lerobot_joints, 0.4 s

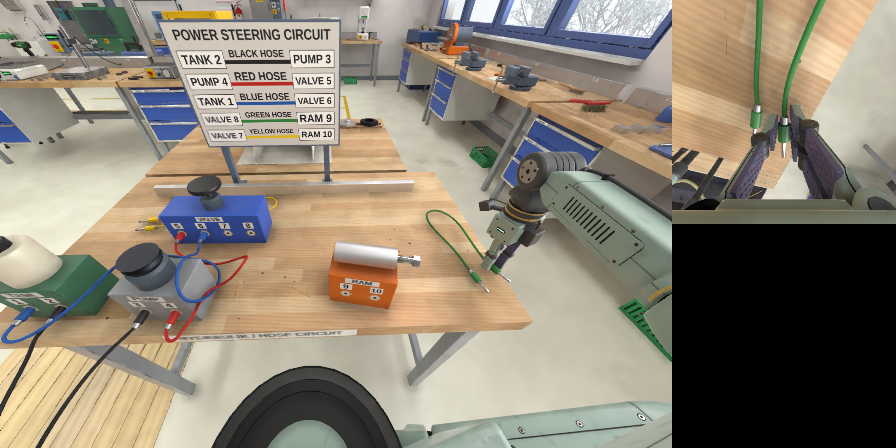R joints 110 106 -90 91 104 -93 154, 452 -489 44, -7 -1 -100, 13 -99 0, 15. Torso joints 616. Base. Head -16 44. Camera 235 -23 500, 69 -20 -69, -28 -96 0
{"j1.pos": 110.1, "j2.pos": 105.7, "j3.pos": -90.1, "j4.pos": 91.2, "j5.pos": 103.9, "j6.pos": -93.4, "j7.pos": 153.8, "grip.pos": 12, "t1.pos": 616.1, "forward.pos": 0.0, "left.pos": 0.0, "turn_left.pos": 0.0, "pan.pos": -16.1, "tilt.pos": 44.0}

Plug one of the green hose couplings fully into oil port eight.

{"j1.pos": 100.2, "j2.pos": 108.7, "j3.pos": -87.1, "j4.pos": 80.6, "j5.pos": 105.5, "j6.pos": -99.2, "j7.pos": 142.6, "grip.pos": 6, "t1.pos": 616.1, "forward.pos": 0.1, "left.pos": 0.1, "turn_left.pos": 0.0, "pan.pos": -16.0, "tilt.pos": 44.0}
